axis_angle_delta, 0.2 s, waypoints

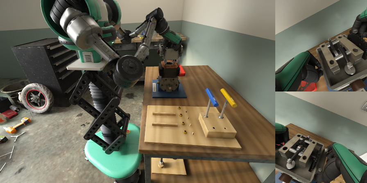R 428 36 1045, -2 32 -95, 100 1 -2, 47, tips 13 5 125, 13 90 127, 6 45 63, -10 43 56, -22 42 51. L 425 181 1020, -2 -23 -97, -100 -1 2, 0, tips 11 -46 122, 17 -52 125, 7 -45 63, -10 -43 56, -22 -42 51. Base. Camera 313 -736 1242, -11 85 -51, 99 9 -6

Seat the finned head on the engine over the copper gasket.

right position: -0.1 0.1 -1.0; rotation: -0.30 -0.91 0.29 0.2; gripper: 3.2; thumb: 0.8 5.2 -1.2; index: 0.5 -3.9 -0.4; middle: 0.0 0.0 0.0; ring: 0.0 0.0 0.0; little: 0.1 -0.1 0.1
left position: -0.2 -0.3 -0.9; rotation: -0.17 -0.25 -0.95 0.4; thumb: 1.1 -3.7 -2.5; index: 1.1 4.5 -3.1; middle: 0.0 0.0 0.1; ring: 0.0 0.0 0.0; little: 0.0 0.0 0.0
